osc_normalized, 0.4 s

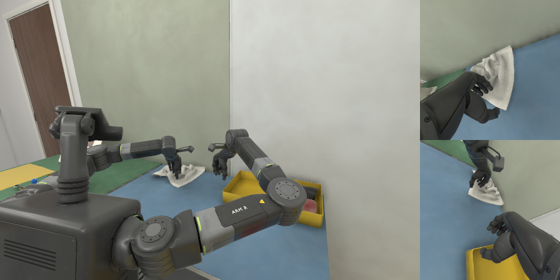R 566 -261 131, 0 0 -100, 73 68 0, 44, tips 15 17 124, 21 77 126, 4 77 125, -13 77 122, -28 79 109. L 647 -9 71, 1 1 -100, -96 -29 -1, 44, tips 15 -17 124, 21 -76 125, 4 -77 125, -13 -77 121, -27 -79 109. Base. Camera -219 -439 523, 93 26 -27, 26 -96 -3

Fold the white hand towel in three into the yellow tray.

[0.000, 0.000, 0.000, 0.000, 0.000, 0.000, 0.08, 0.000, 0.000, 0.000, 0.000, 0.000, 0.000, 0.000, 0.000, 0.000, 0.000, 0.000, 0.000, 0.000, 0.000, 0.000, 0.046, 0.032, -0.273, 0.003, -0.012, -0.007, 0.08, 0.000, 0.000, 0.000, 0.000, 0.000, 0.000, 0.000, 0.000, 0.000, 0.000, 0.000, 0.000, 0.000, 0.000, 0.000, 0.000, 0.000, 0.000]
